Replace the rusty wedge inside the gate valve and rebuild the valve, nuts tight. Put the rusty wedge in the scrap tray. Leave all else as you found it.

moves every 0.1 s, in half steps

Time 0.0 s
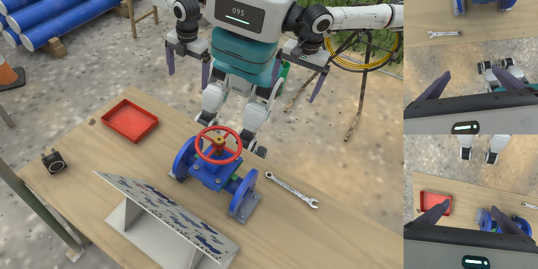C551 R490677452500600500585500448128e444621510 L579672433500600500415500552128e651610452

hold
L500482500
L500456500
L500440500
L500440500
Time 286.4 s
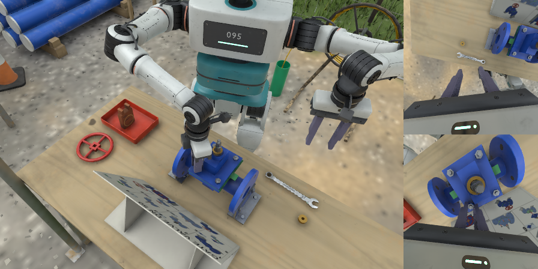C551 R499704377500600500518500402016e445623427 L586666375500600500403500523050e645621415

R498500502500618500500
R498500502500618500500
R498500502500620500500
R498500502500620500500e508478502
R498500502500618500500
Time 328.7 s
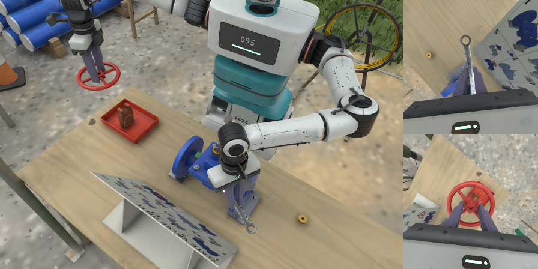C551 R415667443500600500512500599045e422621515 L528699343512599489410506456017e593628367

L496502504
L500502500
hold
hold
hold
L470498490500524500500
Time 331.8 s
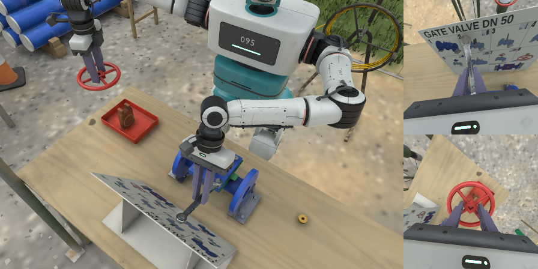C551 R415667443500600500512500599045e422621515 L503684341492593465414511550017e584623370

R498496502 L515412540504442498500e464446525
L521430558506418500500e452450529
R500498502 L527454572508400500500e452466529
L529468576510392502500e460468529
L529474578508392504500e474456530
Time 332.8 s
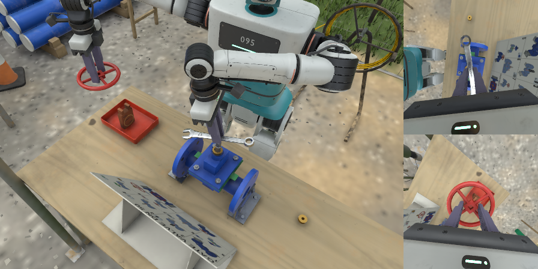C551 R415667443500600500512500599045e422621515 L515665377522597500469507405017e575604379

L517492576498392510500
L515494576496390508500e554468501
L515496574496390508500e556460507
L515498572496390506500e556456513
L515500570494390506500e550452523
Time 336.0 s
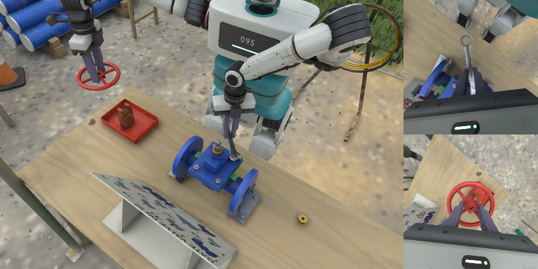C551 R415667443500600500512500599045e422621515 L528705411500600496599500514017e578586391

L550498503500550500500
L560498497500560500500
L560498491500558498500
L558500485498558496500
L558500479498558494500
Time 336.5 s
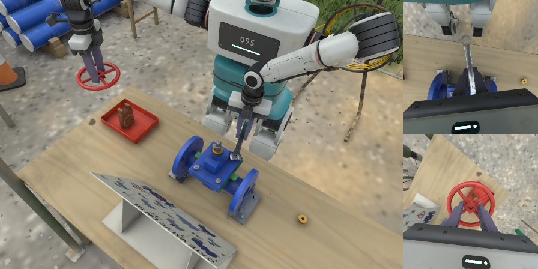C551 R415668443500600500512500599045e422621515 L540704410496600497593502463017e593588385

L556500471498558494500
L555500465498560496500e581542467
L551500457498560496500e593564460
L547500451496560496500e590570469
L541500445496560494500e578560481
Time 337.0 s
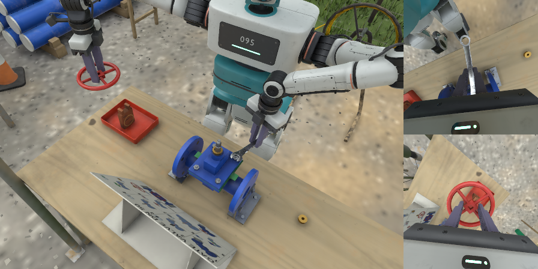C551 R415668444500600500512500599045e422621515 L551704402494600500560503420017e616601377

L535500439494560494500e566554489
L529500434494560496500e554548495
L523500430492560496500
L515500426492560496500
L507500424490560498500
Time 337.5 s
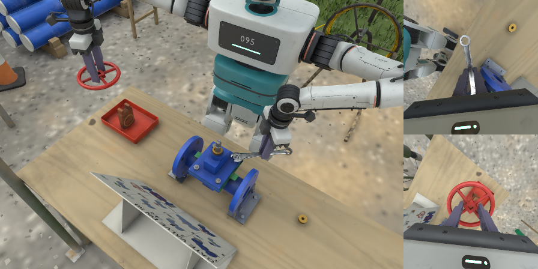C551 R415667444500600500512500599045e422621515 L556704391495600504510504401017e630613375

L499500420490562498500
L491500418488562500500
L481500418488562502500
L473500422488560502500e470498490
L475500436486540502500e478494494
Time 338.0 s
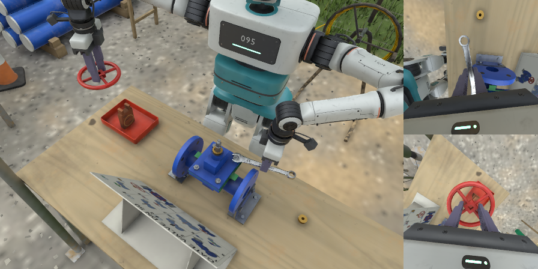C551 R415667444500600500512500599045e422621515 L555704379498600508458506409018e628616374

L481500452486518504500e490496498
Le498496500
hold
hold
Le506514498
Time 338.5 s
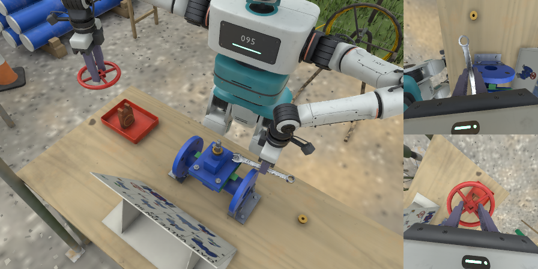C551 R415667444500600500512500599045e422621515 L555704378499600507454506412018e627615373

Le510536494
Le510544492
Le510540494
Le506542494
L483498462e508540496
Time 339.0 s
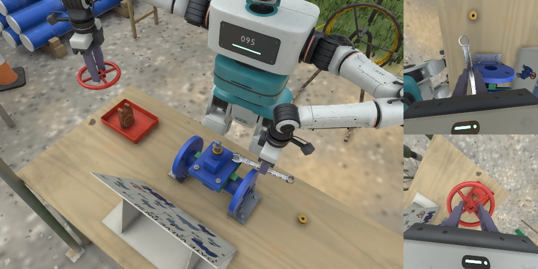C551 R415667444500600500512500599045e422621515 L555705377499600507453506412018e629626372

L492496480486494506500e516522502
L504494500486482506500e520510508
L514490506490484500500
L524486504496492492500
L526486500500498488500
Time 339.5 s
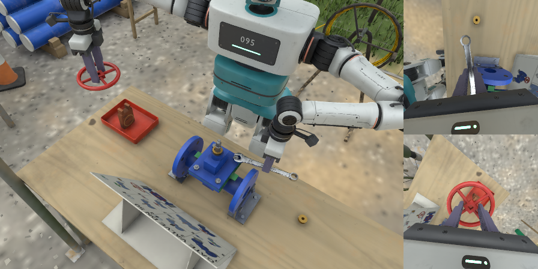C551 R415667443500600500512500599045e422621515 L557703378500600500461500408017e632629372

L528484498500498486500
L518466500500496490500
L502442504500494496500
L484418514500482500500e484458502
L468404525500466502500
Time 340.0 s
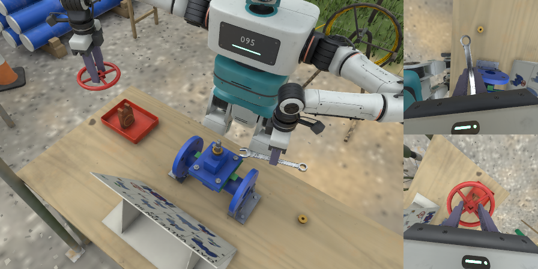C551 R415667443500600500512500599045e422621515 L560693378507600501466503406017e630623373

L455402533500452502500
L447406539500442502500
L435422549500428502500e438436505
L423442557498414504500e430436509
L413468563498404504500e420442513
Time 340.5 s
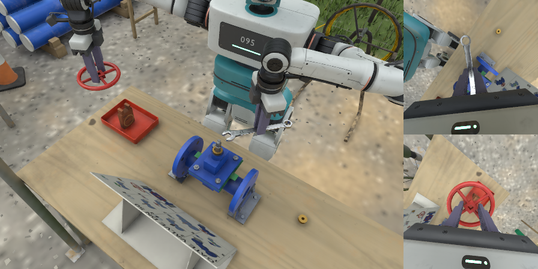C551 R415667443500600500512500599045e422621515 L543668391503600502529501404017e615607374

L407488566498398506500e414446519
L407500566496396504500e408444529
L407506566496394504500e405446540
L409520565496396504500e403454548
L413534563496402502500
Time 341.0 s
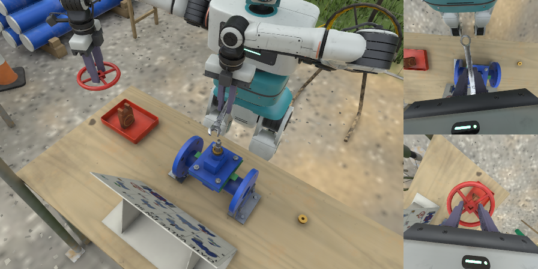C551 R415668443500600500512500599045e422621515 L518668409500600500596500471017e588592383

L423554555496412502500
L433574547496422500500
L443588539498432500500
L449594535498440502500
L462590527498458502500
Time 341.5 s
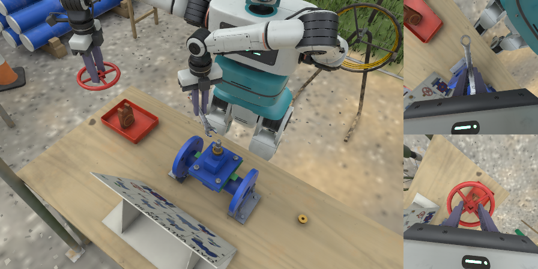C551 R415667443500600500512500599045e422621515 L501686421502600497593499536017e562592396

L480580514500476502500
L492564504500490502500e472534494
L498546500500498500500
L502524500
hold
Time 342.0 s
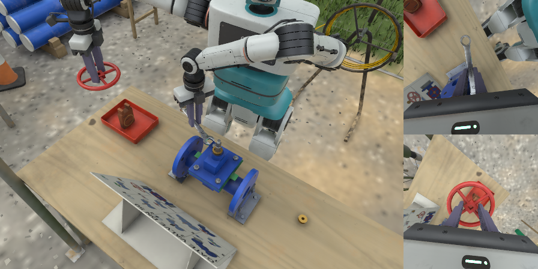C551 R415667443500600500512500599045e422621515 L497704424502600497586500551017e554599397

hold
hold
L506500502500506500500
L512500502500510500500
L516500496500508500500
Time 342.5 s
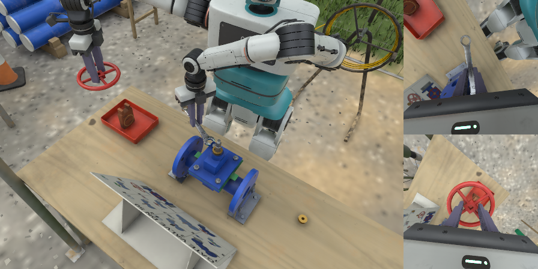C551 R415668443500600500512500599045e422621515 L499704424502600497588500547017e555599396

L518500486
L518498482
L516498482
L510502490
L510506490
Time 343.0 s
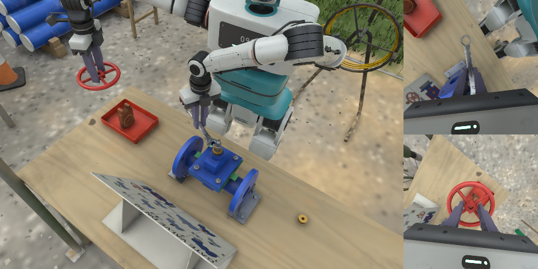C551 R415668444500600500512500599045e422621515 L502704421501600497589500546017e559598393

hold
L500500500498500500500
hold
L500498500
L504498500500504500500
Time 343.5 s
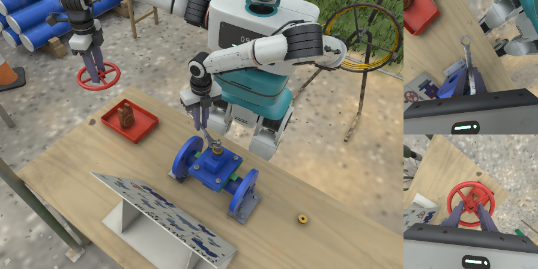C551 R415667443500600500512500599045e422621515 L503705421502600496589500546017e558598394

L522498510500524500500
L540500517500546500500
L550500515500554498500
L554498511500554498500
L556498505500554498500
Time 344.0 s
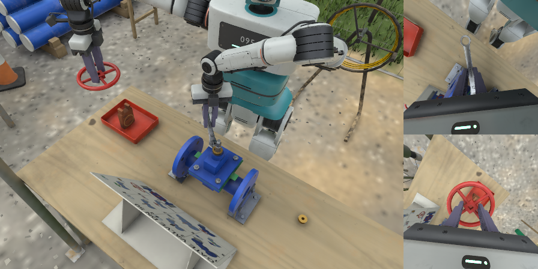C551 R415668443500600500512500599045e422621515 L512705423499600495600501509017e564596390

L558500501500554496500
L560500493500556496500
L560500489500556494500
L560500481498556494500
L560500475498556494500
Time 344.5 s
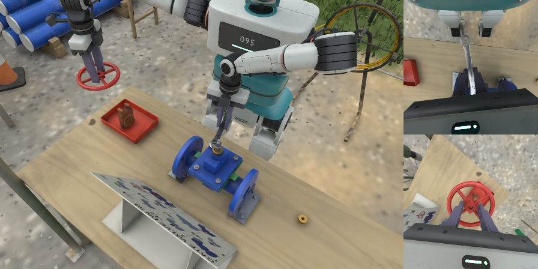C551 R414668443500600500512500599045e422621515 L524704422496600497592502460017e576597383

L557500467498556494500
L555502461498556494500
L551502455496556494500
L547502449494556494500e556510483
L543502443494556494500e556510487
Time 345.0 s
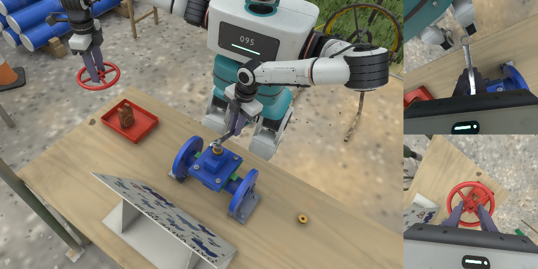C551 R414668444500600500512500599045e422621515 L534704415494600500560504420017e592601376

L537502437492556494500
L531502431492558494500
L525502428490558494500
L517502424490556496500
L511502422490556496500
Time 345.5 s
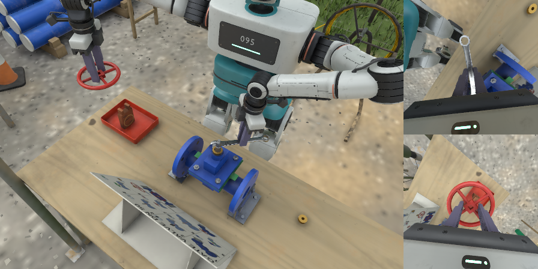C551 R415667444500600500512500599045e422621515 L539704404494600504514505401017e606607372

L501500418488558498500e516508498
L495500420488556500500
L493500434486536500500
hold
hold
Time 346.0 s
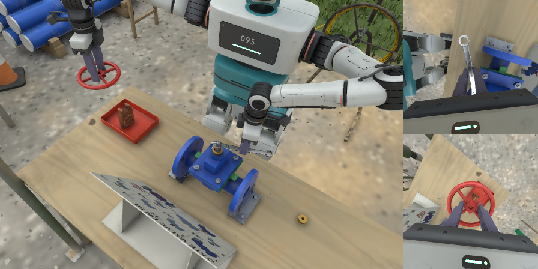C551 R415667444500600500512500599045e422621515 L539704396496600506481506402018e609610371

hold
R534498473502498500500 L500498482488494502500
R567498453500494500500 L506496502488484500500
R585496445500492500500 L514496508492488500500
R589496447500492500500 L524498510
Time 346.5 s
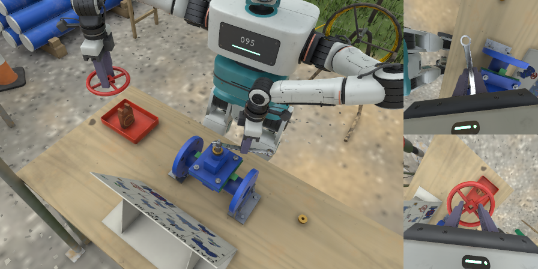C551 R426667436500600500508500600045e422619508 L540704397496600501487500401017e608608372

R591496447500492500500e507468442 L528498508
R591496445500492498500e511466440 L528494506500498500500
R589496447500492498500e515470436 L518470502
R589496447498492500500e519472432 L508440500500494500500
R589496447498492500500 L510422496502478500500
